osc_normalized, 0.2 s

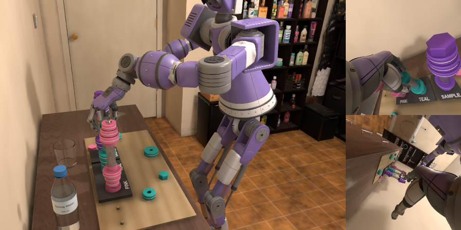R 328 -352 204, 94 30 -15, -30 95 0, 96, tips 15 -12 123, 21 106 124, 4 106 125, -13 107 122. L 579 194 209, 0 -1 -100, -96 -28 1, 46, tips 14 -16 125, 24 -77 125, 6 -77 126, -10 -40 66. Base. Camera 666 1133 677, -30 -85 -42, -95 32 3

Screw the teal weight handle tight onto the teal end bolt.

[0.000, 0.000, 0.000, 0.000, 0.000, 0.000, -1.00, 0.000, 0.000, 0.000, 0.000, 0.000, 0.000, 0.000, 0.000, 0.000, 0.000, 0.000, 0.000, 0.004, 0.004, 0.001, 0.006, -0.002, 0.642, 0.12, 0.006, -0.019, 0.000, 0.002, 0.023, 0.000, 0.000, 0.025, 0.000, 0.000, 0.000, 0.000, 0.000, 0.000, 0.000]
